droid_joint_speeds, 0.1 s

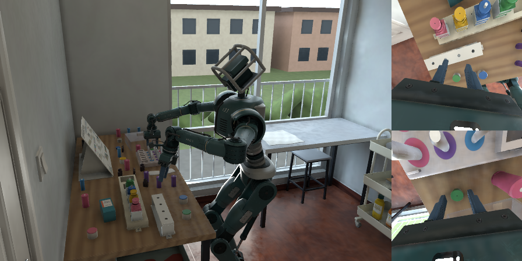R joints 65 55 -76 61 -99 77 -99, 519 -470 27, 0 0 -100, 97 23 0, 50. L joints 95 71 -93 117 80 -83 27, 446 324 197, 26 5 -97, -32 -94 -13, 40. Torso joints 367. Base. Camera 431 1626 853, -9 -94 -32, -100 10 1

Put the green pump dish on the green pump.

[-0.05, -0.06, -0.01, -0.11, 0.00, -0.08, -0.05, 0.54, 0.00, 0.00, 0.00, 0.00, 0.00, 0.00, 0.00, 0.63, 0.000, 0.000, 0.000, 0.00]
